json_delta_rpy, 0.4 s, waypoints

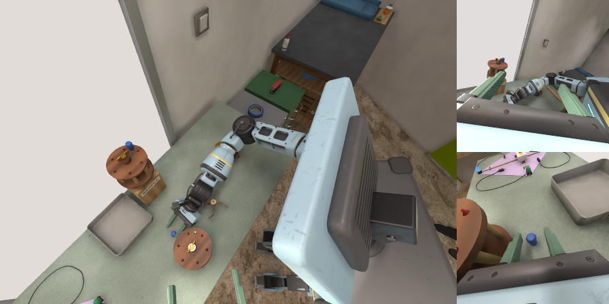R 568 -45 856, 50 64 -59, 79 -62 1, 44. L 399 118 1297, 28 -95 -12, -95 -29 10, 110. Base. Camera 379 101 1757, -1 -51 -86, -100 -7 5

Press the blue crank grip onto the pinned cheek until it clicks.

{"right": {"position": {"x": -1.1, "y": 9.0, "z": -23.5}}, "left": {"position": {"x": -0.2, "y": 0.0, "z": 0.3}}}
